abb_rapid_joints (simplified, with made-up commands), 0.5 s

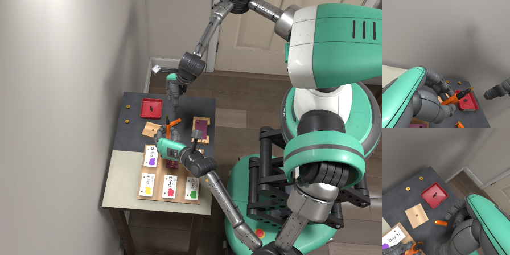R joints 102 40 -92 114 72 -94 145, 494 -82 870, 5 41 -91, 38 -85 -37, 31, tips 15 13 125, 15 75 125, 6 43 74, -10 40 66, -21 40 59. L joints 28 44 -45 121 18 -31 99, 498 1 821, 15 -87 -46, -98 -17 0, 10, tips 15 -32 125, 25 -58 126, 6 -58 126, -10 -43 57, -21 -39 53. Torso joints 181. Base. Camera 381 687 1988, 3 -52 -85, -99 -11 4
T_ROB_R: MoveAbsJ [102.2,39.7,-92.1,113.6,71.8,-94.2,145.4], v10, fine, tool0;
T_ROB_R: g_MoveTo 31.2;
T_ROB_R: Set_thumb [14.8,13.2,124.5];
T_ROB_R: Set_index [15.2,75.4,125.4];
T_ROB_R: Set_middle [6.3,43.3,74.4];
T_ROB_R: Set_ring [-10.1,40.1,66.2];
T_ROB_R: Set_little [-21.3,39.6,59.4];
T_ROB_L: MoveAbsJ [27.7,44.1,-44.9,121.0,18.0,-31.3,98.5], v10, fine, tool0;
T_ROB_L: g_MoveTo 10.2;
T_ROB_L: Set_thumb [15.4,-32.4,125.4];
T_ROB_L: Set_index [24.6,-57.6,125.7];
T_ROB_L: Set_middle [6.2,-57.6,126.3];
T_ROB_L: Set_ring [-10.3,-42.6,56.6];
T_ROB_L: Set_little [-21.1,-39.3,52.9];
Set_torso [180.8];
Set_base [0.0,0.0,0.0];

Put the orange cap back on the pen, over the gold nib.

T_ROB_R: MoveAbsJ [101.1,43.8,-97.7,123.5,55.1,-90.9,147.5], v80, fine, tool0;
T_ROB_R: g_MoveTo 20.9;
T_ROB_R: Set_thumb [15.7,21.0,124.5];
T_ROB_R: Set_index [15.2,69.5,125.5];
T_ROB_R: Set_middle [6.4,44.3,74.3];
T_ROB_R: Set_ring [-9.1,40.1,66.2];
T_ROB_R: Set_little [-21.0,39.6,59.5];
T_ROB_L: g_MoveTo 0.0;
T_ROB_L: Set_thumb [18.2,-53.8,118.2];
T_ROB_L: Set_index [22.3,-47.5,121.9];
T_ROB_L: Set_middle [5.0,-45.7,120.5];
T_ROB_L: Set_ring [-10.6,-42.8,56.1];
T_ROB_L: Set_little [-20.7,-40.0,52.7];
Set_base [0.1,-0.1,0.0];
